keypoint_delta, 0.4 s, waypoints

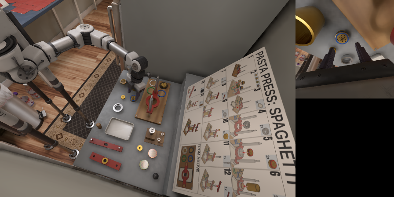R -49 689 472, -17 97 -15, 69 1 -72, 58. Camera 753, 5 84 54, 100 -6 0

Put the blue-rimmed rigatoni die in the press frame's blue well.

R501542509500500499500500499
